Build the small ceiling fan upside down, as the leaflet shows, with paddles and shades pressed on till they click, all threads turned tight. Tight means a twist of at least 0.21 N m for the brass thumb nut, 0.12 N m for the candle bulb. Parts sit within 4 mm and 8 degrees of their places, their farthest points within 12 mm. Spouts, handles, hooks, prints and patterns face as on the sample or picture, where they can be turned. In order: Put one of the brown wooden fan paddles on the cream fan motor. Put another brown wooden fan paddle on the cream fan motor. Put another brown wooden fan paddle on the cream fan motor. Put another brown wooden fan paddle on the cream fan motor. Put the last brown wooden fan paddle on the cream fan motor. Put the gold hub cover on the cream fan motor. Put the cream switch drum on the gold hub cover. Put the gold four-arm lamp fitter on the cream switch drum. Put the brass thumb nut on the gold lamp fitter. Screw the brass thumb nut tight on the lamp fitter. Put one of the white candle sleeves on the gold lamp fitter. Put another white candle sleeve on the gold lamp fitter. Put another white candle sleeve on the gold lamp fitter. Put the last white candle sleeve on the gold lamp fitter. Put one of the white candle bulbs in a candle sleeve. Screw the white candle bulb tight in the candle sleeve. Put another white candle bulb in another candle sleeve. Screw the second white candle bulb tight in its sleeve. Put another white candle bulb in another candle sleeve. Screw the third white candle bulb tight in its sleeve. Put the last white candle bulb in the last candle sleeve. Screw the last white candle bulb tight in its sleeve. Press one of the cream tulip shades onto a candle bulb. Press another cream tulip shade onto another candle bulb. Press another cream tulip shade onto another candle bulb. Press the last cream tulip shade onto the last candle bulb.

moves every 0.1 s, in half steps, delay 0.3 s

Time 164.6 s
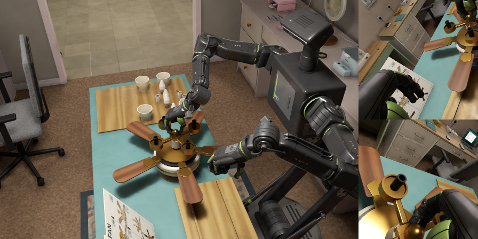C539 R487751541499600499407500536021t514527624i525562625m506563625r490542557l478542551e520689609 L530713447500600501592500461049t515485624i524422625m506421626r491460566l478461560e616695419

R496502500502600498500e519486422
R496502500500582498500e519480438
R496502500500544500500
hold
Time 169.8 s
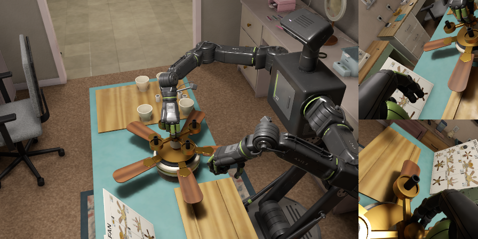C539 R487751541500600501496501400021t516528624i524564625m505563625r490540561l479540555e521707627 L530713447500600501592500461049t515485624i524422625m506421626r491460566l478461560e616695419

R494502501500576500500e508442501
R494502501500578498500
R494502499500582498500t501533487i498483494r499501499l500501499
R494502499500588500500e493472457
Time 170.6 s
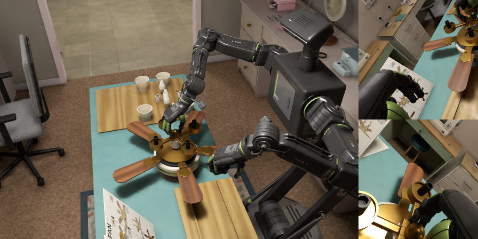C539 R487751541500600499406500467021t514527624i524563625m507563625r490541557l478541551e522690625 L530713447500600501592500461049t515485624i524422625m506421626r491460566l478461560e616695419

R494504501500602500500e498500413
R496502504502602498500t506534486i498485495
R496504504502602498500e505510420
R496504502500602498500e513496423
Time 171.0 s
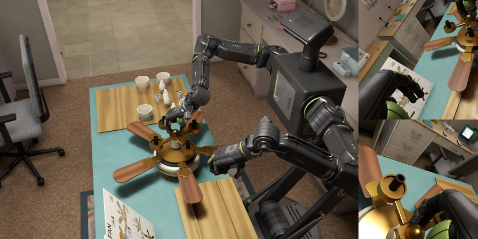C539 R487751541499600498413500549021t512527624i524562625m507563625r490543556l478541551e519689603 L530714447500600501592500461049t515485624i524422625m506421626r491460566l478461560e616695419

R496504502500600498500e519484424
R496502502500574498500t508534486m498483492e516484445
R496502502500536498500
hold
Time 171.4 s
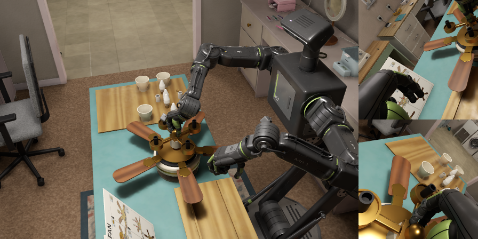C539 R487751541499600499461500592021t512527624i525562625m507563625r490543556l478541551e521691590 L530714447500600501592500461049t515485624i524422625m506421626r491460566l478461560e616695419

hold
R494502501500498498500t504525492i497490496m500488495
R494502501500492498500t501508498i499497499m500497499
R494502501500486498500t499499500i500501500m500502500
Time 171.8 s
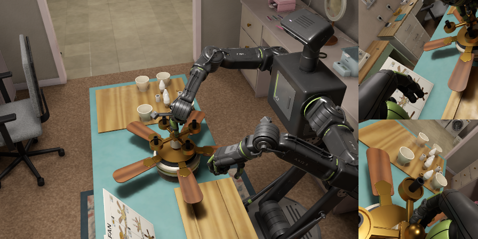C539 R487751541499600499484500599020t514527624i525562625m505563625r490543556l478541551e523690582 L530714447500600501592500461049t515485624i524422625m506421626r491460566l478461560e616695419

R496504502500478498500t499497500i501503500m500504500
R496504500498448498500t500496500i501506500m500506500
R496504500498416498500t501494499i500509500m501509500r500499502l500499504e495458564
R498502500500400498500r500498506l500499503
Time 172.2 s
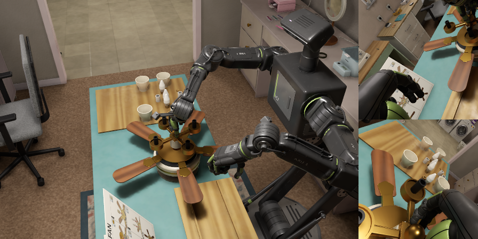C539 R487751542498600500474500596026t514523625i524564625m505565625r490543556l478541551e522689583 L530714447500600501592500461049t515485624i524422625m506421626r491460566l478461560e616695419

R498502500500398498500t501499500m501504500r500499504l501498506
R498504500500398500500r500499506l501499504e502472589
R496504500498400500500r500499505l501499504
R498504500500398498500i499501500r500498503l500500502e508490593
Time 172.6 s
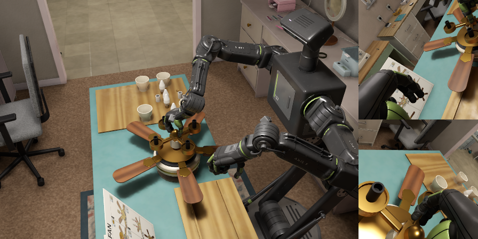C539 R487751542499600500424500565039t515518624i524572625m506573625r490541560l478540554e521684594 L530713447500600501592500461049t515485624i524422625m506421626r491460566l478461560e616694419

R498504498500400498500t500501500r500500502
R498504500498400498500r500500501l500500501e513506584
R496504500498404498500
R496502500498414500500e514500554
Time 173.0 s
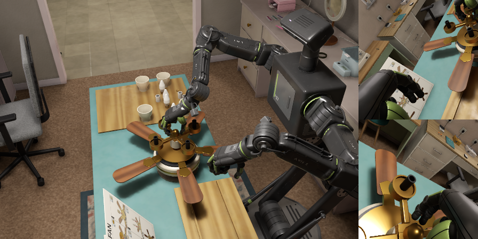C539 R487751541500600500401500485038t515520624i524573625m506573625r490540565l479539559e522682617 L530713447500600501592500461049t515485624i524422625m506421626r491460566l478461560e616695419

R496504500498426500500
R494502499498432500500
R494504501500434500500
R496502502500432500500e496556522
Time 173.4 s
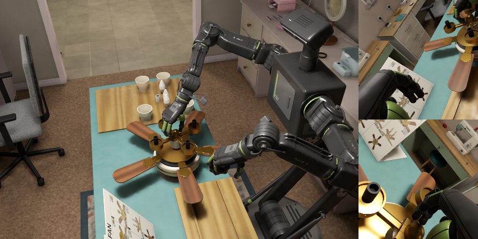C539 R487751541500600500426500433038t515520624i523573625m506573625r490540566l479539560e524684627 L530713447500600501592500461049t515485624i524422625m506421626r491460566l478461560e616695419

R496504502500430500500e492574513
R494504501500422500500e489588493
R496504502500412500500
R496504502500406500500
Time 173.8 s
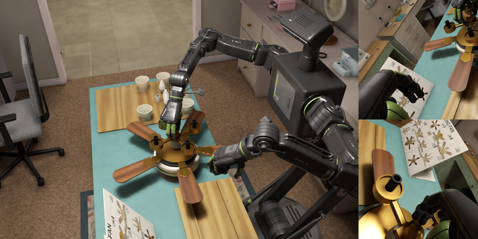C539 R487751541500600500468500405038t515520624i523573625m506573625r490540566l479539560e523693631 L530714447500600501592500461049t515485624i524422625m506421626r491460566l478461560e616695419

R496502500500402502500
R496504500500428500500
R496502500500468500500
hold
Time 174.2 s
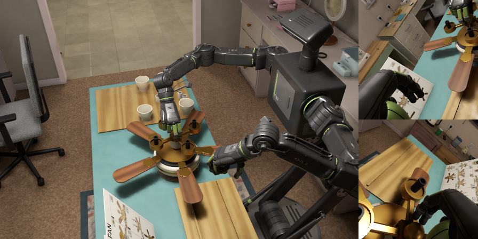C539 R487751541500600500532500405038t515520624i523573625m506573625r490540566l479539560e520708622 L530714447500600501592500461049t515485624i524422625m506421626r491460566l478461560e616695419

hold
hold
hold
R494504499500502500500t500505500i500496500m500495500
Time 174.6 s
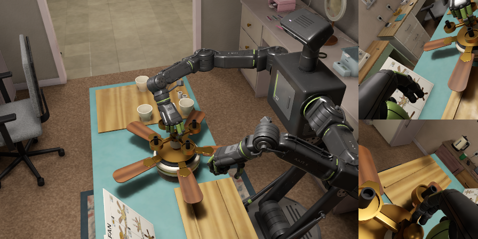C539 R487751541500600500554500416038t515520624i523573625m506573625r490540566l479539560e518709613 L530714447500600501592500461049t515485624i524422625m506421626r491460566l478461560e616695419

R494504501500504500500
R496504502500506500500m500495500
R496504502t500504500i500496500m500495500
R494504501500502500500t500499500m500495500
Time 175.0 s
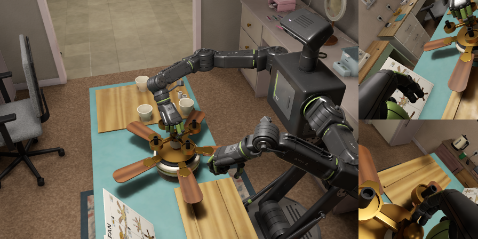C539 R487751541500600500553500415033t515523624i523571625m506571625r490540566l479539560e518709613 L530714447500600501592500461049t515485624i524422625m506421626r491460566l478461560e616695419

R494504501500502500500i500496500m500495500
R494504499500504500500i500496501m500499500
R494504501500506500500i500496500
R496504504500514500500i500495500
